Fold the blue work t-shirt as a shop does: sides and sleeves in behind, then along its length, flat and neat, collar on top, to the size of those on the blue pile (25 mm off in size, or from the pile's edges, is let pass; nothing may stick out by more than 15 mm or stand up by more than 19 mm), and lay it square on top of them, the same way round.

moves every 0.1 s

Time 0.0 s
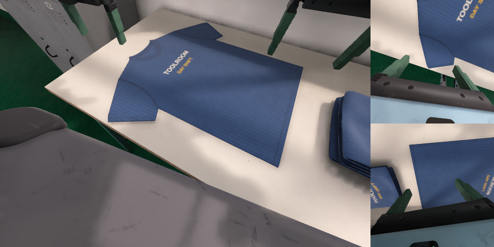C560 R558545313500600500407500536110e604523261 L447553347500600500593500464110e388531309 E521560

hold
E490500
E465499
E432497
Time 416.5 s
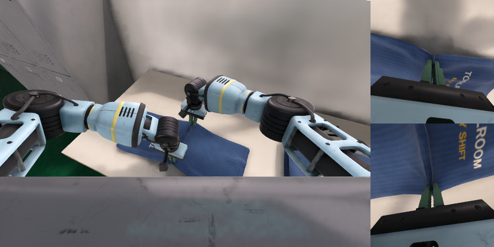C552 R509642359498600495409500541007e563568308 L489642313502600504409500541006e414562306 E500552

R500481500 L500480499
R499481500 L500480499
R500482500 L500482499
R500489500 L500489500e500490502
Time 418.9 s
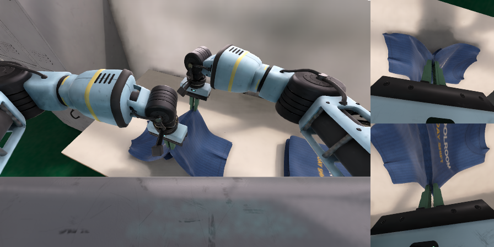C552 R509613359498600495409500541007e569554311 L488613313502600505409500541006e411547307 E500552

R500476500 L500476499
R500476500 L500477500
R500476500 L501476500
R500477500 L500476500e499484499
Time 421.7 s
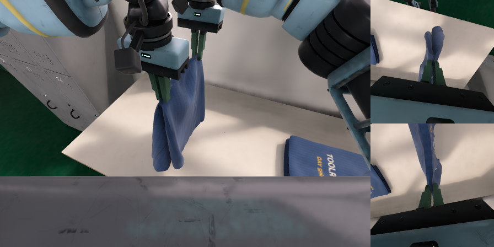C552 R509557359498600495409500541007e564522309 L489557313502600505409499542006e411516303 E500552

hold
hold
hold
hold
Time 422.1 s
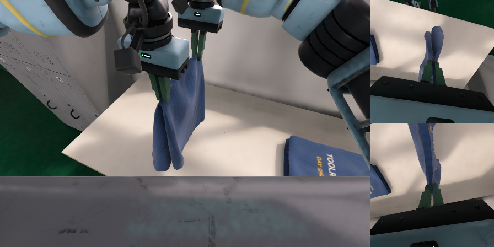C552 R509557359498600495409500541007e564522309 L489557313502600505409499542006e411516303 E500552

hold
L500500500500500499500
hold
hold
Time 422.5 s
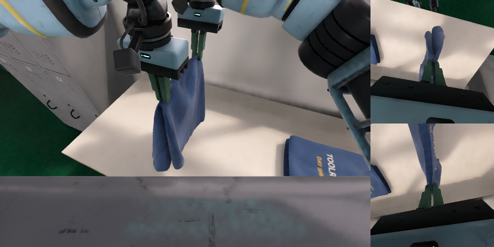C552 R509557359498600495409500541007e564522309 L489557313503600505409500542006e411517303 E500552

hold
hold
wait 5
R502499500500502500500 L499499502500502500500
R504498501500504500500 L497498504500504500500
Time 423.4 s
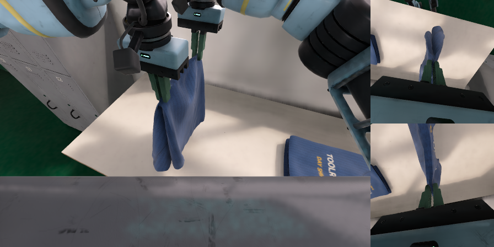C552 R510557359498600495409500542007e564522309 L488557313503600505410500543006e411517303 E500552

R506498501500506500500 L496498505500506500500
R507498500500507500500 L495498506500507500500
R507497500500508500500 L494497508500508500500
R508497500500509500500 L494497509500508500500
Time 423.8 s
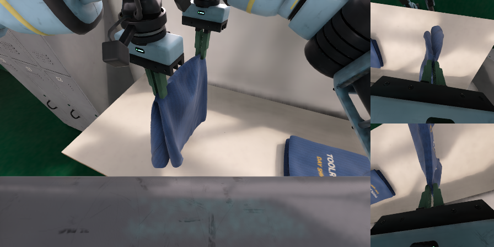C552 R512556359497600495413500550007e567522309 L487556315503600505414500550006e409518303 E500552

R508497500500510500500 L494497509500509500500
R509496500500511500500e509494498 L494497510500510500500
R509496500500511500500e510490497 L494496511500511500500
R509496499500511500500 L494496511500512500500e497500499
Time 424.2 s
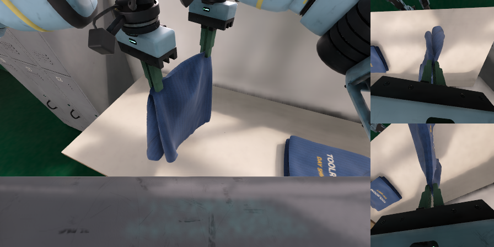C552 R516555359497600496423500564007e570519308 L484554320504600504423500564006e408519302 E500552

R509496498500512500500 L494496513500512500500
R509495498500513500500 L494495514500512500500
R509497498499513500500 L494497514500513500500e498497498
R509496498500513500500 L494496515500513500500e498493497
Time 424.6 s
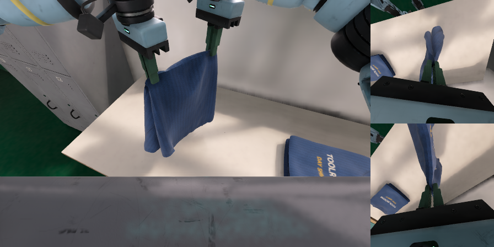C552 R520553358496600496437500578007e575518307 L481553326504600503436500577006e407519302 E500552

R508495497500512500500 L495495515500513500500e500494498
R508496496500513500500 L495496515500513500500e501499500
R507496496500513500500 L496496516500513500500
R507496496500513500500 L496496516500513500500
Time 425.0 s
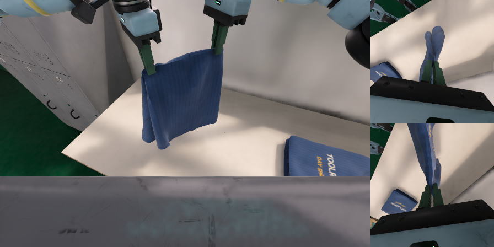C552 R523551357496600498453500588007e579517306 L479551333505600502453501588006e408518302 E500552

R506496496500513500500 L497496516500513500500
R506495496500512500500 L497496516501512500500e505495500
R505496496500512500500 L498496516501512500500e505490499
R504497495500512500500 L499496515500512500500e506493500
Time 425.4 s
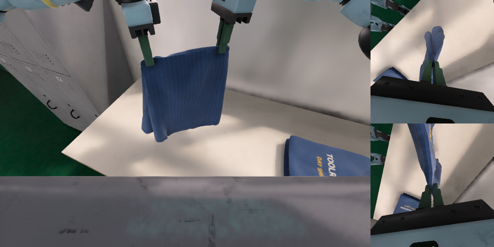C552 R526549355495600499470500595007e583515305 L478549340505600502470500595006e410516302 E500552

R504497496499511500500 L499497515500511500500
R503494497500510500500 L499495515501510500500
R502496496500510500500 L500497513500510500500
R502498496500509500500 L500498512500509500500
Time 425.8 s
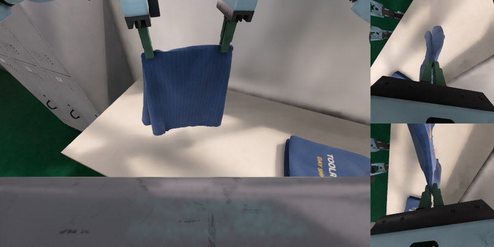C552 R527548353495600499486500599007e585514304 L477548346505600500486501599006e413515303 E500552

R502498497500508500500 L500497511500508500500
R502498497500508500500 L500497510500508500500
R501498497500507500500 L500498509500507500495
R501498498500505500500 L501499507501505500500
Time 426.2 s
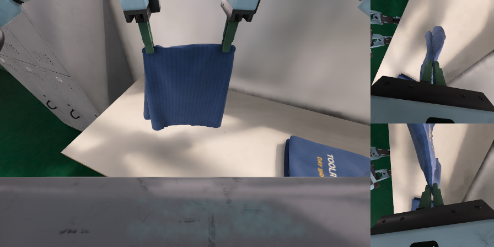C552 R528547352495600500498500600007e586514303 L477547350505600499498501600005e417516304 E500552

L501499504
R500499499 L500499501500501500500
hold
hold
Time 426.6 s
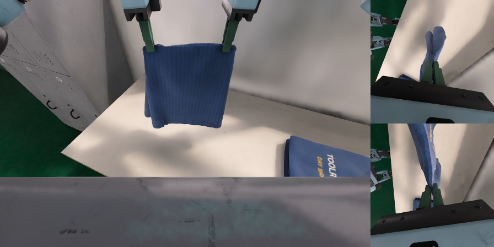C552 R528547351495600500500500600007e587514303 L478547351505600500500500600004e418516304 E500552

L500500500
hold
hold
hold
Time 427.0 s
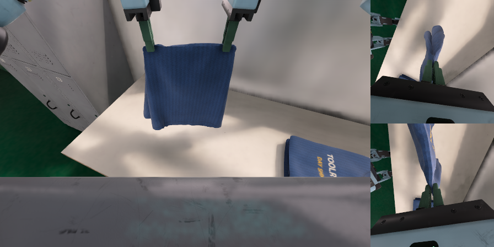C552 R528547351495600500500500600007e587514303 L478547352505600500500500600004e418516304 E500552

hold
hold
R500500500500501500500
hold
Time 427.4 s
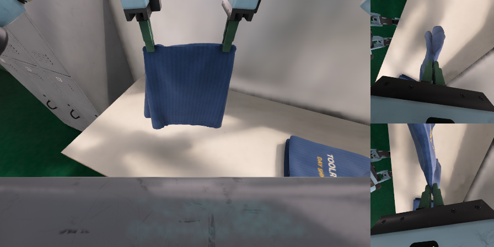C552 R528547351495600500500500600007e587514303 L478547352505600500500500600004e418516304 E500552

hold
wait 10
R500500501500500502500 L500500500500500498500
R500500501500500507500 L500500500500500494500
R500500500500500511500 L500500500500500489500
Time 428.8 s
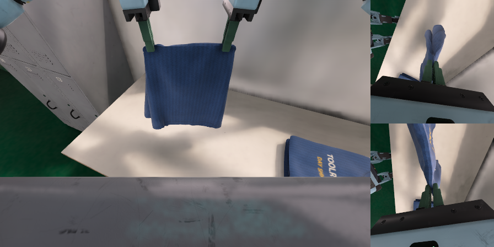C552 R528547352491600500500500600007e588514303 L478547352509600500500500600004e416516304 E500552

R501500500500500513500 L500500500500500486500
R500499500500500514500 L500499500500500486500
R500499500500500514500 L500500500500501486500
R500500500500500514500 L500500500500501486500
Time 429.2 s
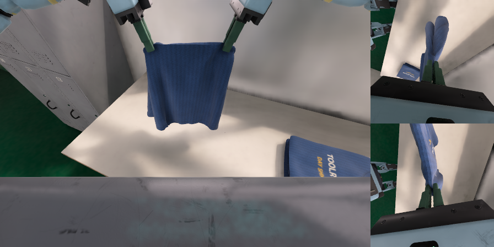C552 R528547352471596500500500600007e596519301 L478547352529596500500500600004e408522303 E500552

R500500500500500514500 L500500500500500486500
R500500500500500513500 L499499500500500487500
R501499500500500509500 L499499500500500492500
L500500500500500497500
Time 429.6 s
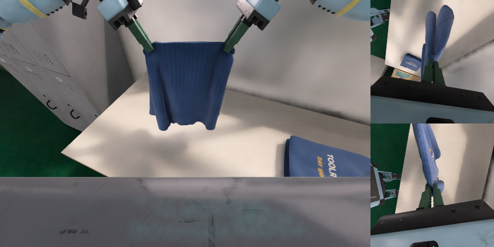C552 R528547352455589500500500600007e603525299 L477547352545589500500500600004e401527301 E500552

R500500500
hold
hold
hold
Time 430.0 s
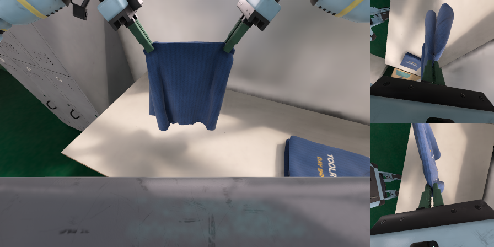C552 R528547352454589500500500600007e603525299 L478547352546589500500500600004e401527301 E500552

hold
hold
hold
hold
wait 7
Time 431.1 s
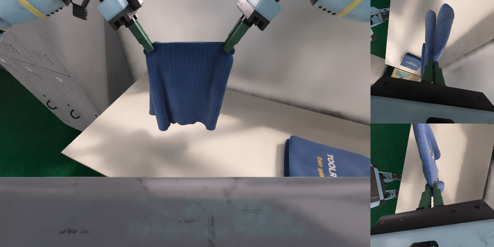C552 R528547352454589500500500600007e603525299 L478547352546589500500500600004e401527301 E500552

R500501497500503498500 L500501501500503501500
R501502495500505495500 L501502504501506502500
R501502493500507495500 L501503505502507502500
R500503492499508495500e503492496 L501503506502507502500
